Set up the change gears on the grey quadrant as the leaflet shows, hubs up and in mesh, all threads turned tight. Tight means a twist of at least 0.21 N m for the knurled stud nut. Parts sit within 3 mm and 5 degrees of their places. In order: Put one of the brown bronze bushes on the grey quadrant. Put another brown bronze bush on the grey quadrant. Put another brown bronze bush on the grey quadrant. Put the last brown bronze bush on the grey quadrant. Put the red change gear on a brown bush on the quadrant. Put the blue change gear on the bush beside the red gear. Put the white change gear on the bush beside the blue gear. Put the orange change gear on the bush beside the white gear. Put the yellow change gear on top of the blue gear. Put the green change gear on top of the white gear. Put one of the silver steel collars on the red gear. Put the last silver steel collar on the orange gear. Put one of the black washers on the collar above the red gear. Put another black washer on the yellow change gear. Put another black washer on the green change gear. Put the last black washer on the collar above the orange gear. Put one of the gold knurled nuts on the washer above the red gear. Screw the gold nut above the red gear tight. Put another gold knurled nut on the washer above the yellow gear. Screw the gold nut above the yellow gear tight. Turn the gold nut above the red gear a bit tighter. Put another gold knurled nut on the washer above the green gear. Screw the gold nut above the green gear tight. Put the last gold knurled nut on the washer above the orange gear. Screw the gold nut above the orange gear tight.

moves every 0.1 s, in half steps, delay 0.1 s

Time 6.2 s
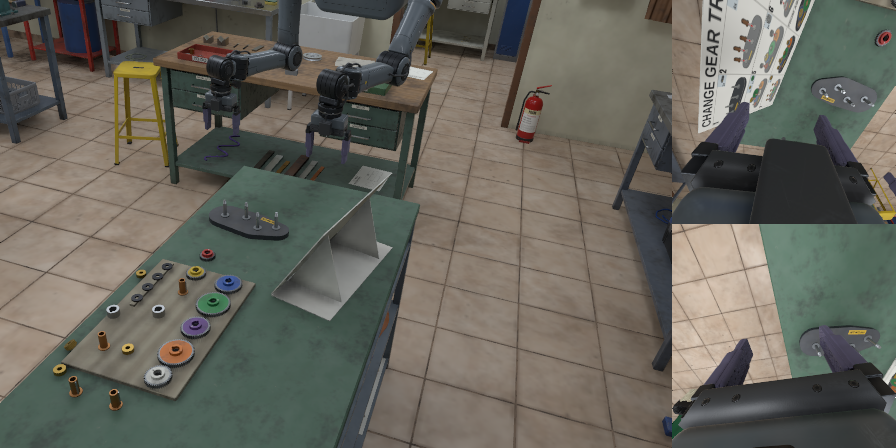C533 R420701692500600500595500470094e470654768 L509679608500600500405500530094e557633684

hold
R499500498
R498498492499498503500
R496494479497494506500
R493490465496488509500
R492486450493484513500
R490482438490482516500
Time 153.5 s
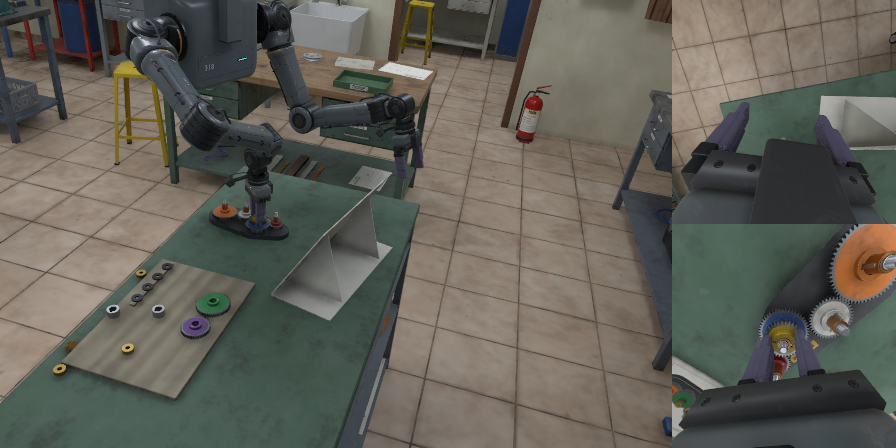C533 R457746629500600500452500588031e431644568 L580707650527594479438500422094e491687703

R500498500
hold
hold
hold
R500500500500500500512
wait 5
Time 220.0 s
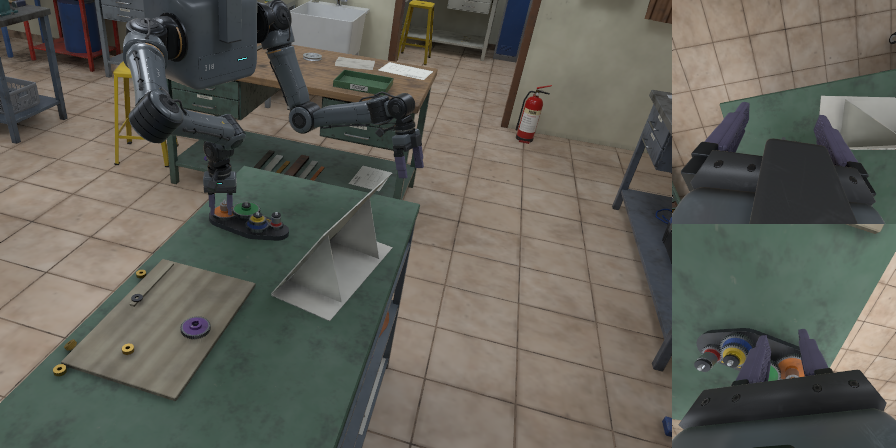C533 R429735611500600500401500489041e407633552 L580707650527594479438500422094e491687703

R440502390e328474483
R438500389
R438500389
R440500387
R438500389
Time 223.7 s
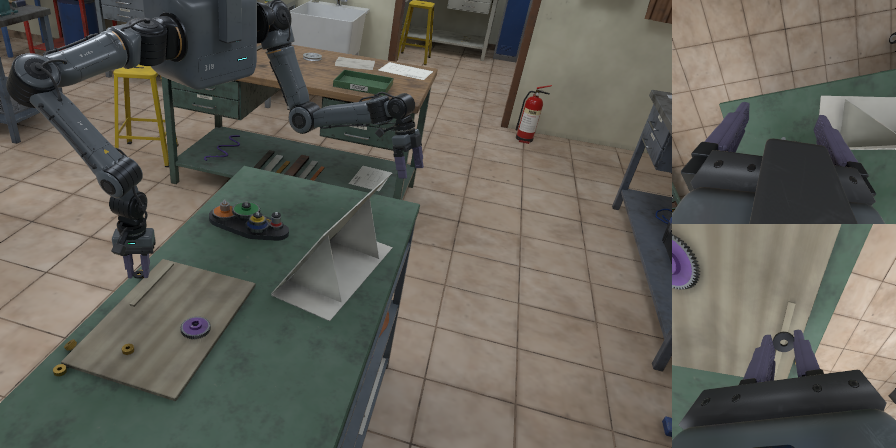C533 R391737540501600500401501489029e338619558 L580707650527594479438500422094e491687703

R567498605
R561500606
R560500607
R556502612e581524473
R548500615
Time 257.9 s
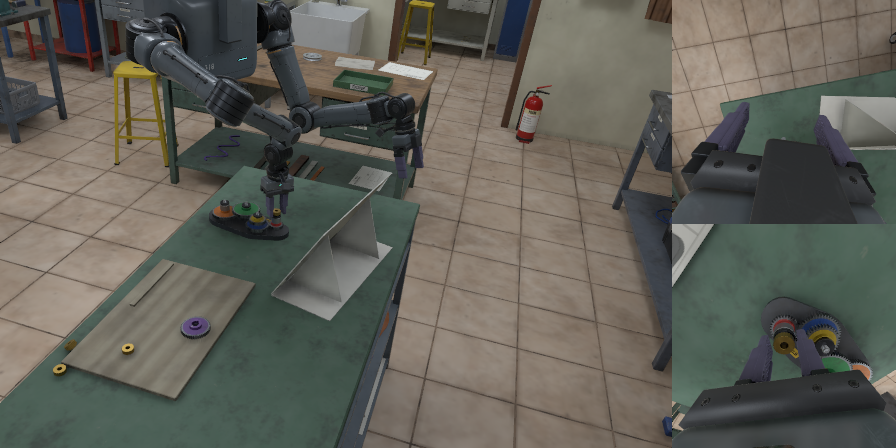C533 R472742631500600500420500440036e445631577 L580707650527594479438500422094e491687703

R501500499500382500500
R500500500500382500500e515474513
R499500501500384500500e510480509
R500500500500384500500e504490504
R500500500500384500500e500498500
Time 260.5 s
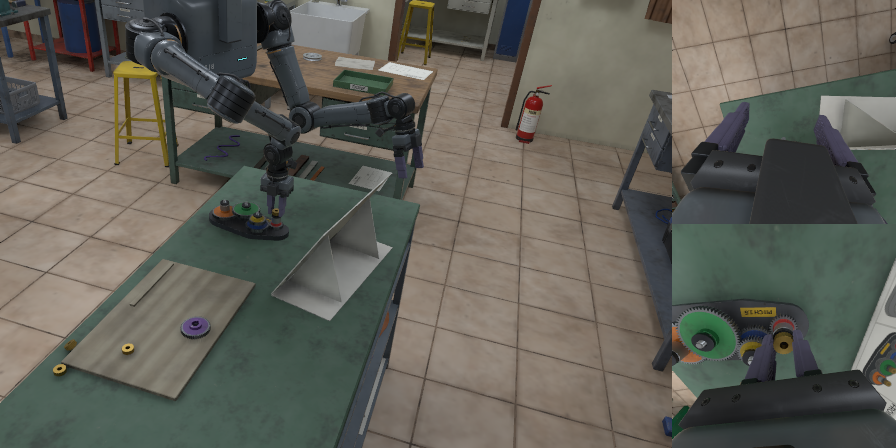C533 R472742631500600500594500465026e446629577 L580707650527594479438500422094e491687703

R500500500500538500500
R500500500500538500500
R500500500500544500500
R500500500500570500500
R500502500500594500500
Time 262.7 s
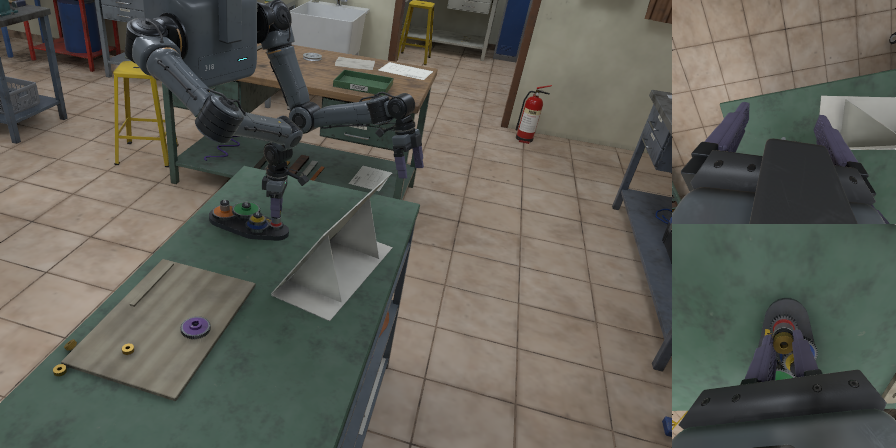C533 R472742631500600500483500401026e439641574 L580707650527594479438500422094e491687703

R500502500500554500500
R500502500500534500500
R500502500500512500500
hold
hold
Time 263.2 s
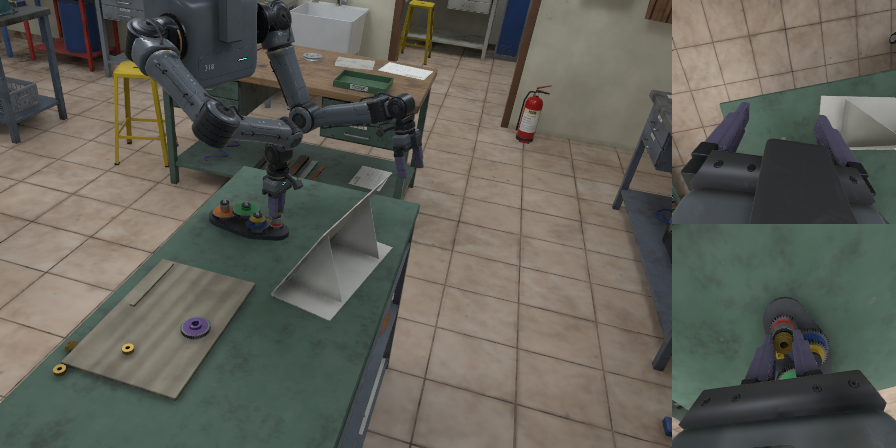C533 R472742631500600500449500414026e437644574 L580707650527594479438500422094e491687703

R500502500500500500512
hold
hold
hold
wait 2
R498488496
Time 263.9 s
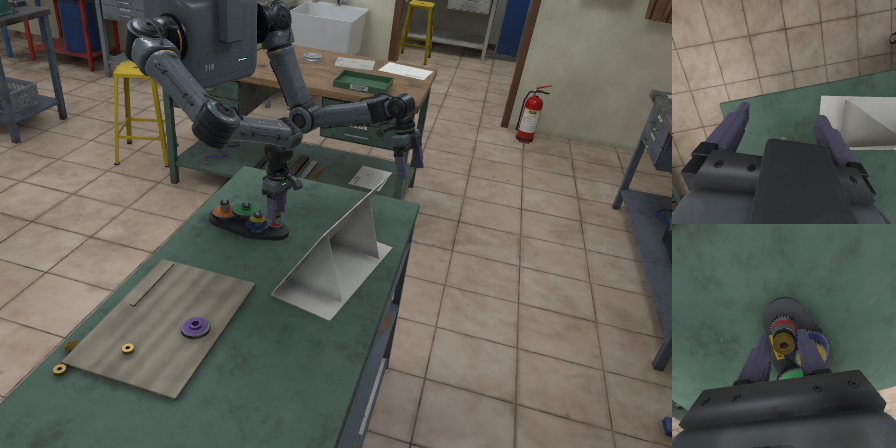C533 R472743631500600500448500414038e437645574 L580707650527594479438500422094e491687703

R494466489501498499500e499468483
R481456467500496500500e485456465
R465462434500494500500e456456444
R451472408500494500500
R442480394500492500500
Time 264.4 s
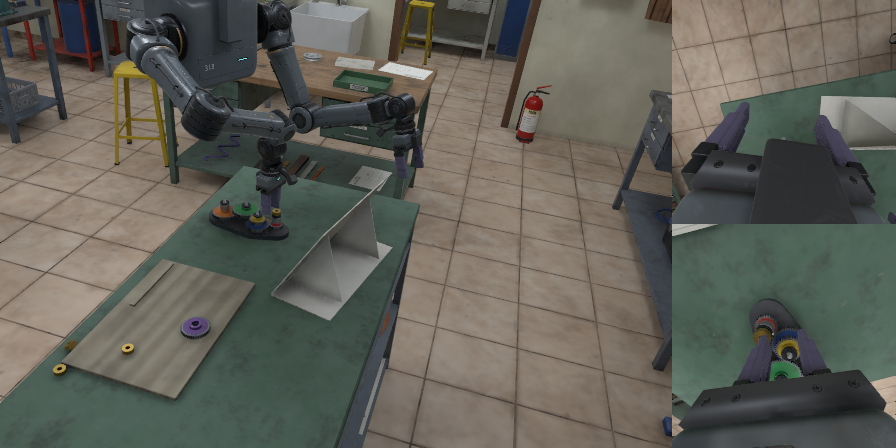C533 R467734620500600500451500413038e432636566 L580707650527594479438500422094e491687702

R439484392500490500500
R440486390500490500500
R441488391501492501500
R440486390500492503500
R440486390499490501500e395464476
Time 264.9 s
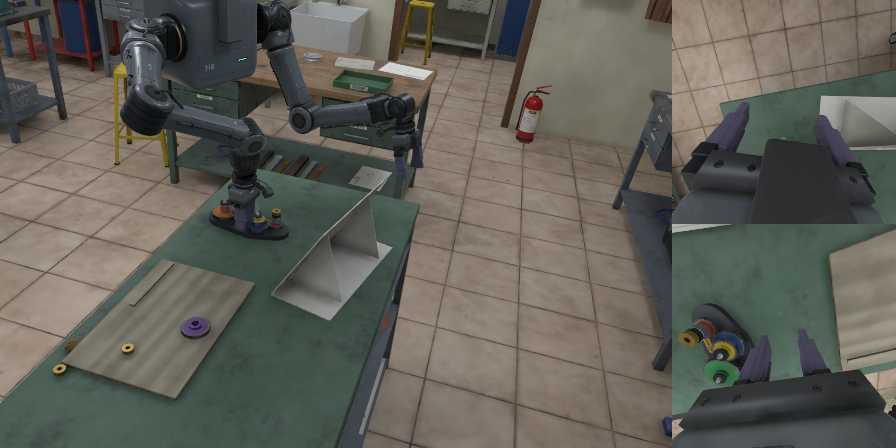C533 R450729590500600500459500409038e403627549 L580707650527594479438500422094e491687702

R441486391500490500500e396464485
R441486389500492500500
R440486390500492500500
R440486390500492500500
R440486390500490500500
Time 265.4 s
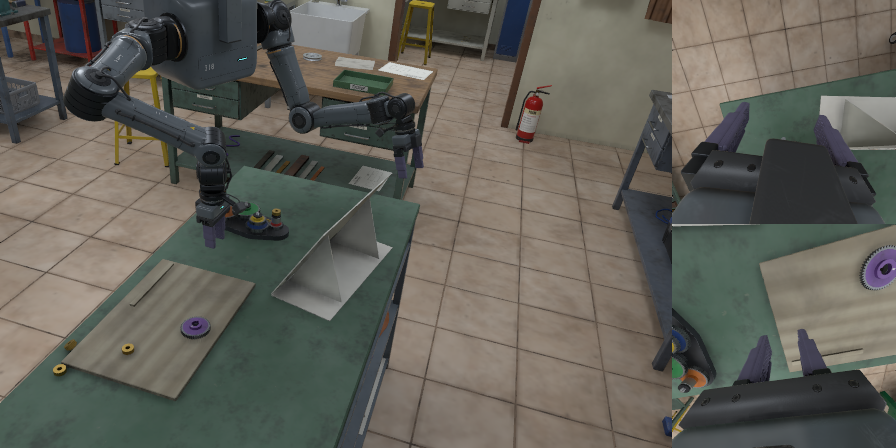C533 R434725559500600500467500406038e374619546 L580707650527594479438500422094e491687703

R440486390499490501500
R441486391499492501500
R443486390499492499500
R441486389499490499500e473488506
R440486390500490500500
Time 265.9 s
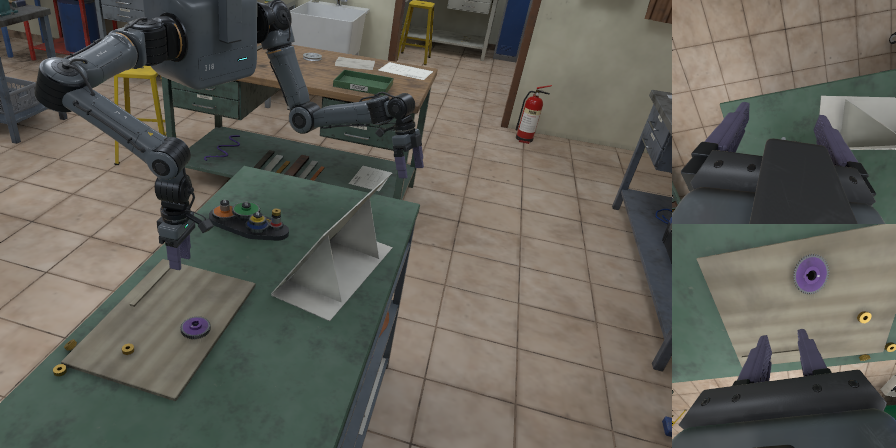C533 R417722528500600500475500403038e357617549 L580707650527594479438500422094e491687703

R443486390500492500500
R443488396499492501500
R448486402499492501500
R456488418499492501500
R465492434
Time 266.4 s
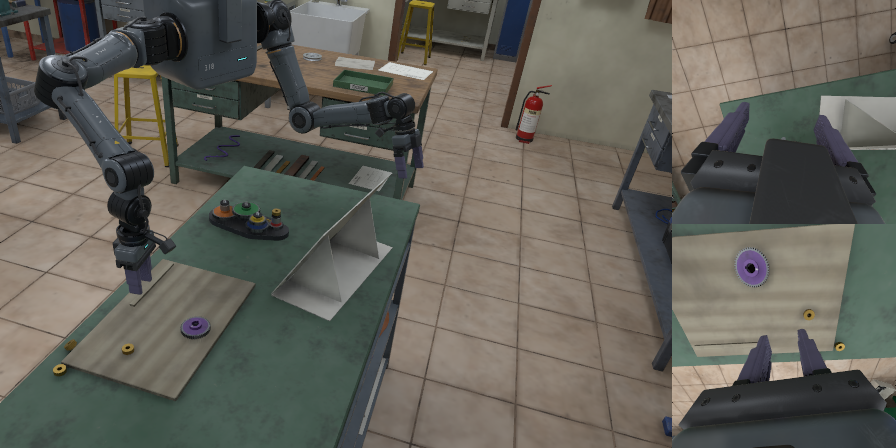C533 R402718500500600501483501401038e357615549 L580707650527594479438500422094e491687703

R473494452499496499500
R480496466
R486498477499498501500
R493498483
R495500490
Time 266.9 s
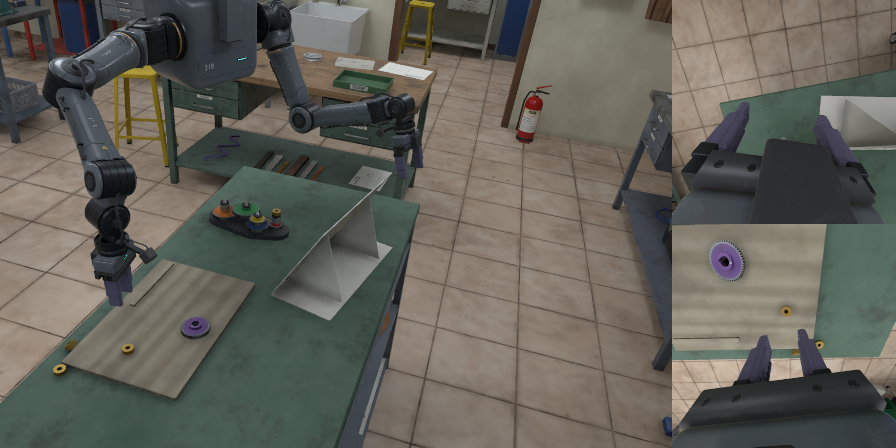C533 R396716489500600500486500401038e362616548 L580707650527594479438500422094e491687703

hold
R500500500
hold
hold
R500504500e503498500 L500504500e500506500
R500516500e503510500 L500516500e500518500
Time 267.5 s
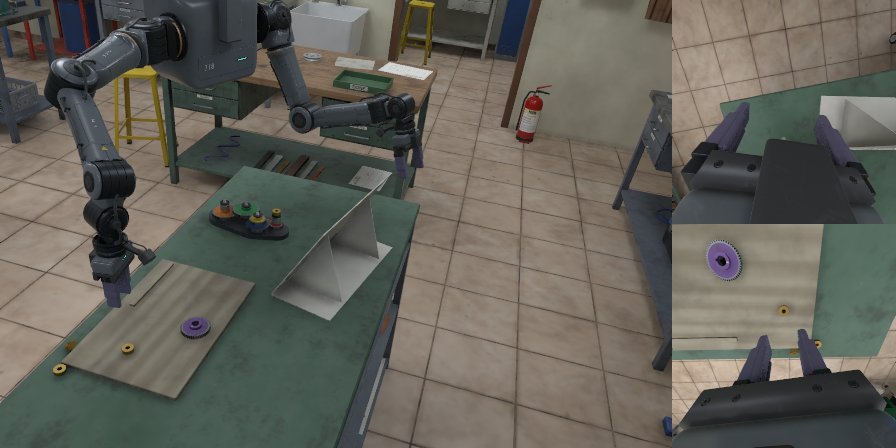C533 R395716488500600500486500401038e363616547 L580707650527594479438500422094e491687703

R501532501e501530499 L500532500e500532500
R499546501e503542500 L500546500e499540501
R500550500e504546498 L499552501e497542503
R500544500e503542500 L500546500e499540501
R500538500e500538500 L500538500e500538500
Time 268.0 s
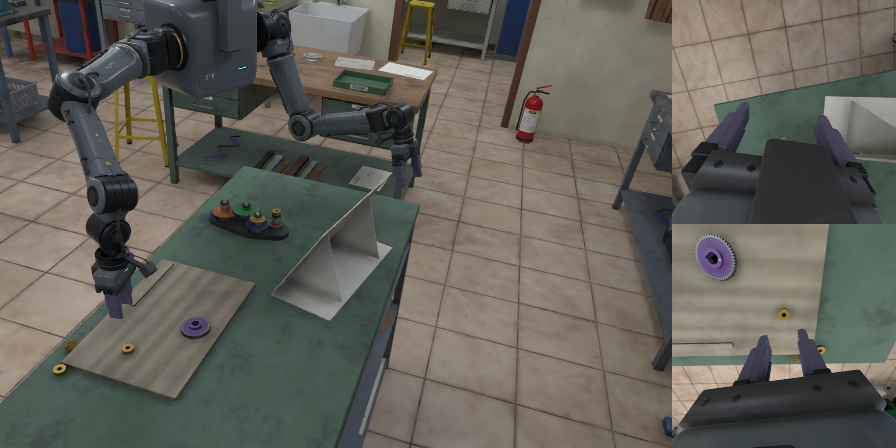C533 R395726488500600500486500401038e364624547 L580717650527594479438500422094e491695703

R500536500e500536500 L500534500e501538499
R500532500e497536500 L500532500e501538499
R500520500e496528502 L500520500e503532497
hold
hold
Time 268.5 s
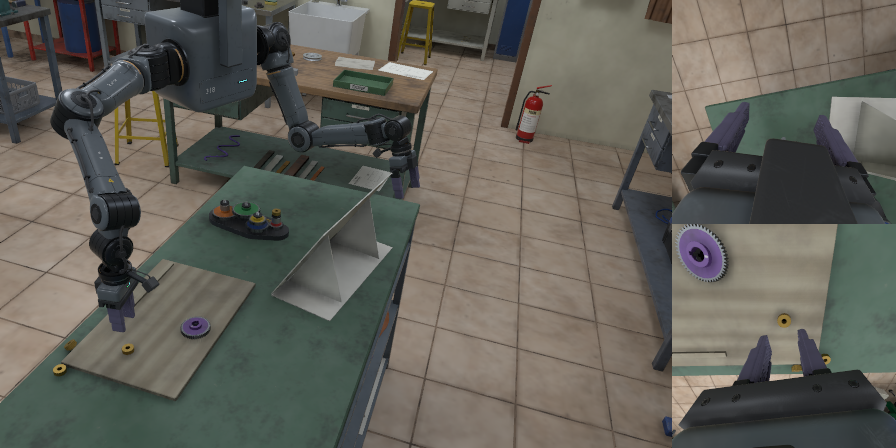C533 R395735488500600500486500401038e363634547 L580726650527594479438500422094e491706703

R501500499
hold
hold
R500522500
R500544500
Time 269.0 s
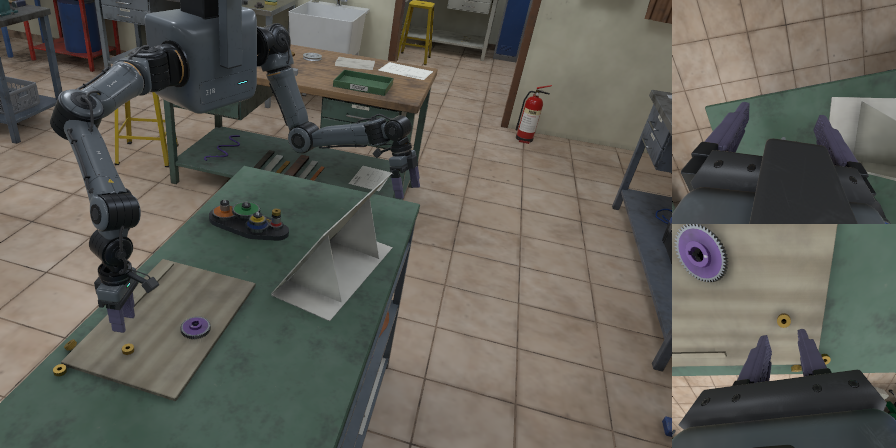C533 R395735488500600500486500401038e363634547 L580726650527594479438500422094e491706703

R500564503
R500574500
R500568500
R500554500
R499536499
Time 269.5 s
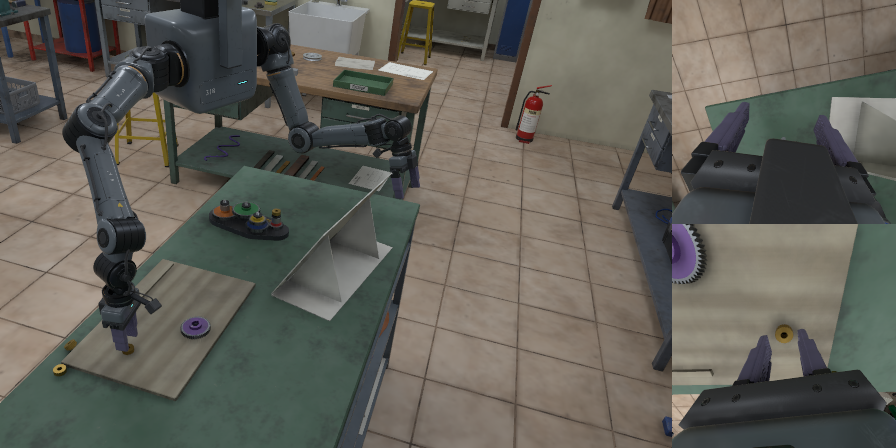C533 R395752488500600500486500401038e370642547 L580726650527594479438500422094e491706703

R499522499500500500461
R500510500
hold
R500500500
hold
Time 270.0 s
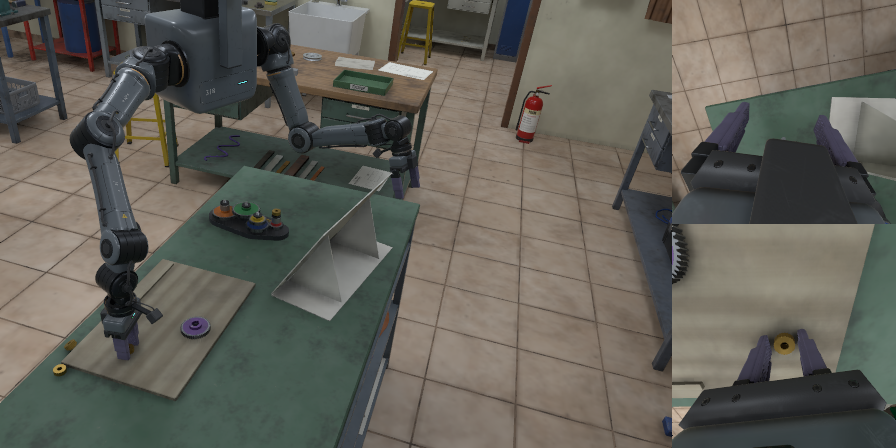C533 R395757488500600500486500401038e373646547 L580726650527594479438500422094e491706703

hold
hold
hold
R500476500
R500446500
R503416503500498500500
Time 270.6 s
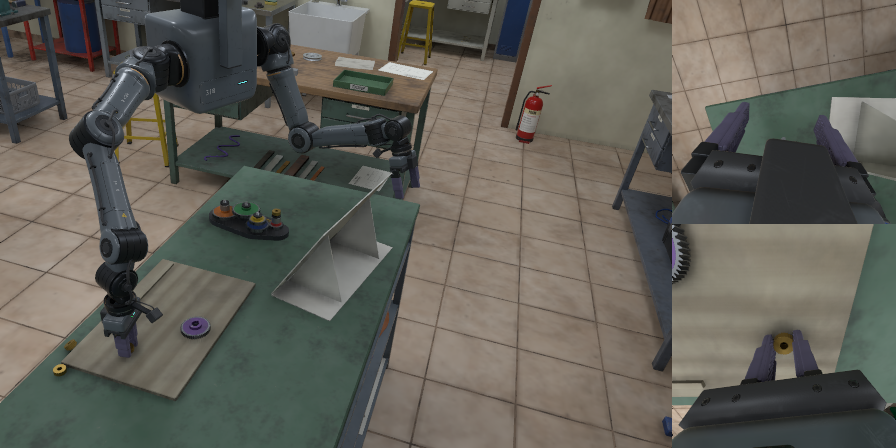C533 R395755488500600500486500401026e372644547 L580726650527594479438500422094e491706703

R508404518501490499500
R524426557503472500500
R541462595501454501500
R552486616500444500500
R553496617500440500500
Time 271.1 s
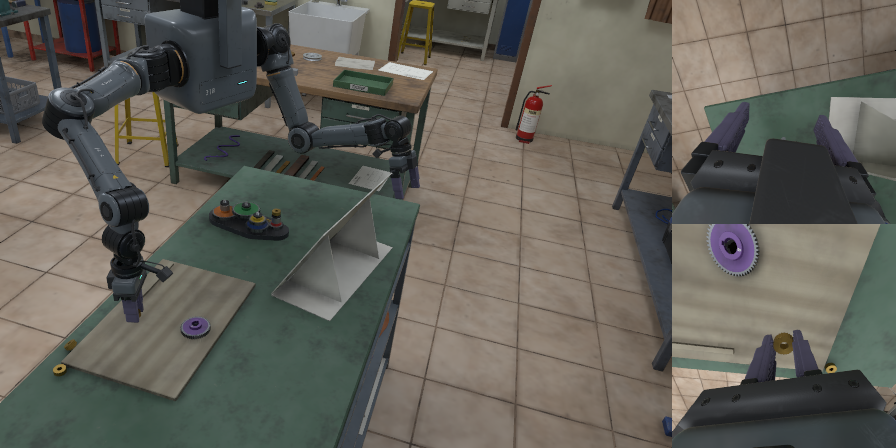C533 R400736500500600500507500400026e357633549 L580726650527594479438500422094e491706702

R553500617503440500500
R552502619503442500500e497494500
R552502619503442500500e510494495
R553500617500440500500e522496490
R553500617500440500500e535498488
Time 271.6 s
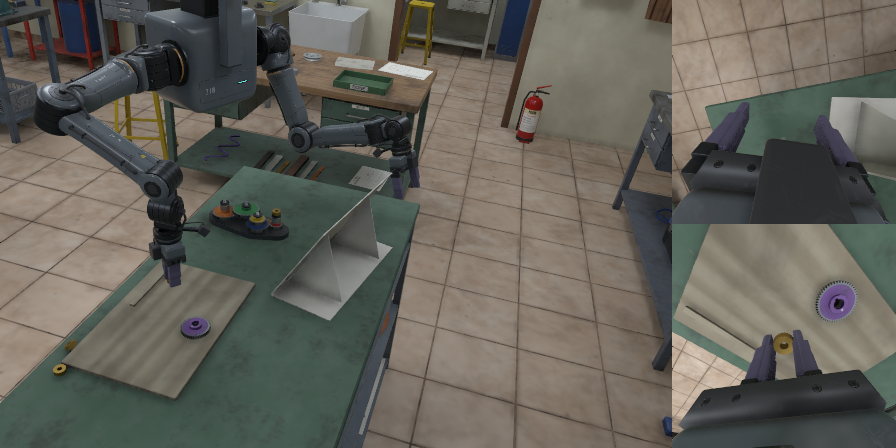C533 R415736533500600500559500419026e353632550 L580726650527594479438500422094e491705703

R552500619503442500500e549498484
R552500619503442500500e564498482
R553500617500442500500e580498483
R552500616500442500500e594500485
R552500616501442501500e609502492
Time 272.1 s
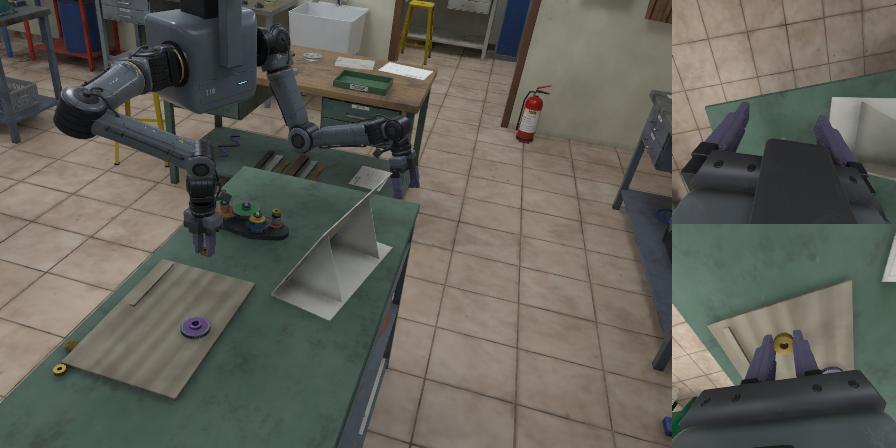C533 R430735565500600499593500465026e368631546 L580726650527594479438500422094e491706703

R552500616501442501500e623502500
R553500617501442499500e630502511
R552500619501442499500
R552500616500442500500
R549500611501446501500
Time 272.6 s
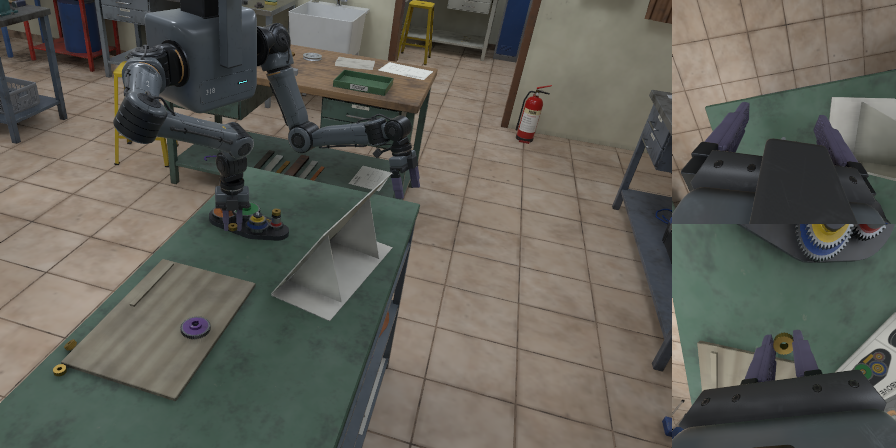C533 R444736598500600500598500521026e403632548 L580726650527594479438500422094e491706703

R544500601501450501500
R536498580500460500500
R526500561501470499500
R521500543501478499500
R515498532500484500500
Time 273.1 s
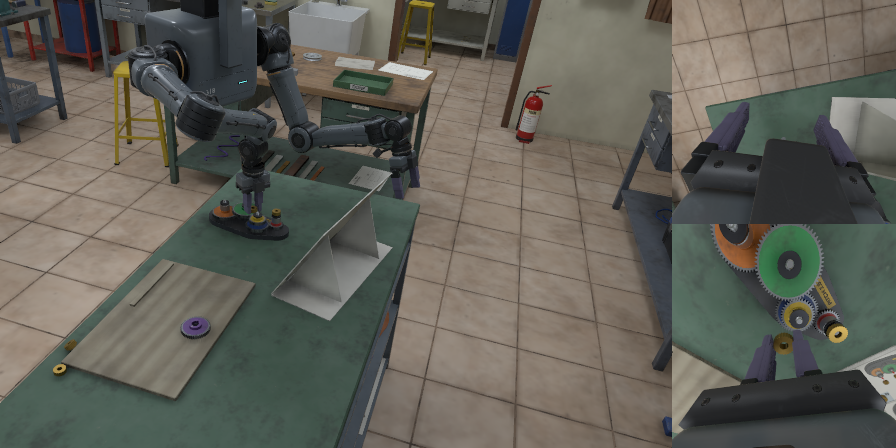C533 R455736623500600500580500560026e431635561 L580726650527594479438500422094e491706703

R510498522500488500500
R506500514500492500500
R503500505
hold
hold
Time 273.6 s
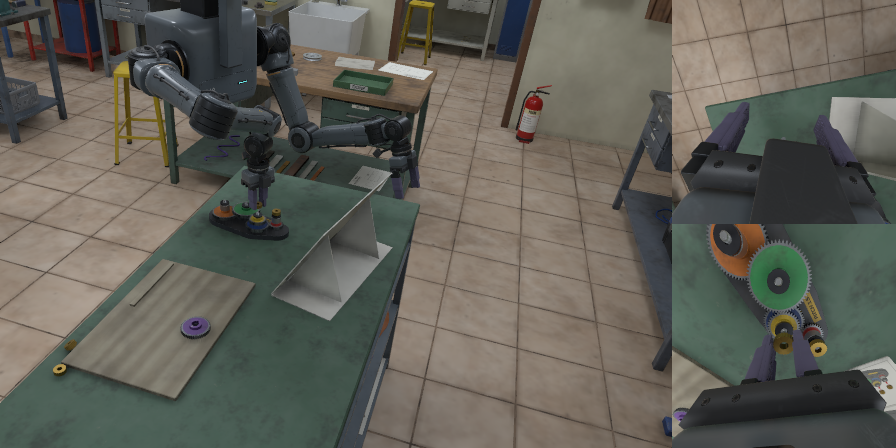C533 R458736629500600500574500567026e437636566 L580726650527594479438500422094e491706703

R500500500500496500500
R500502500500488500500
R500504500500482500500
R500504500500480500500
R499504499500486500500
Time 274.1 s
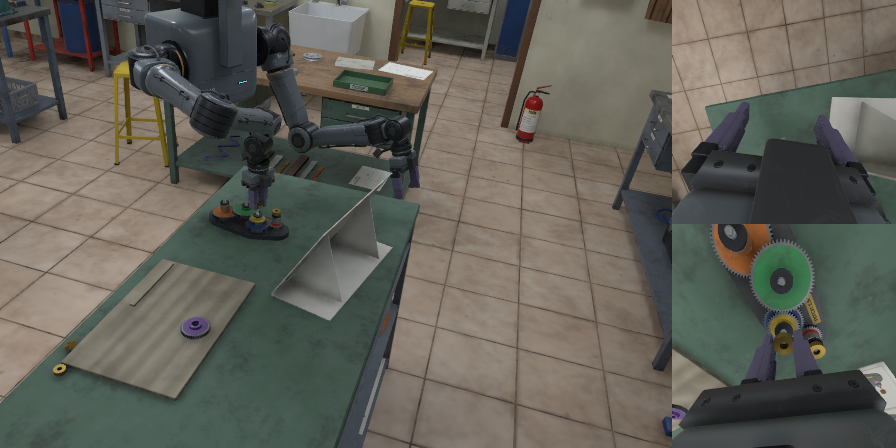C533 R458736629500600500568500573026e437636566 L580726650527594479438500422094e491706703

R499508499500494500500
R500510500
R501510501
R500512500
R500512500e501502499
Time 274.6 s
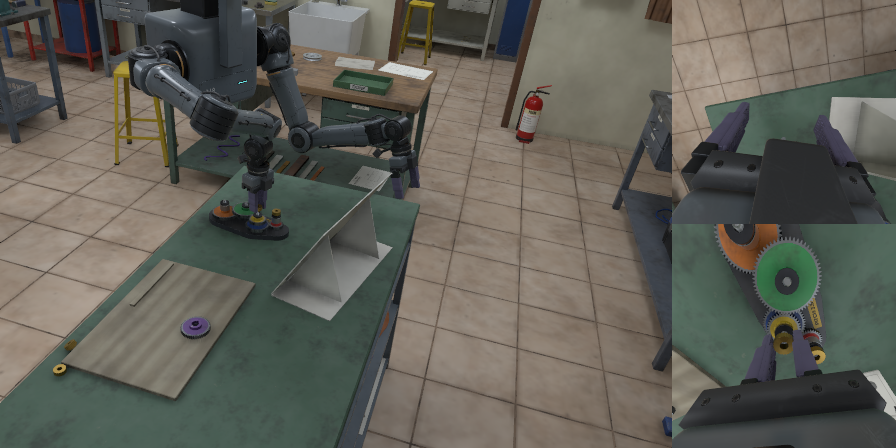C533 R458738629500600500563500578026e437637566 L580726650527594479438500422094e491706703

R500510500e503502503
R500510500e501506501
R500510500e500506500
R500508500
R500500500
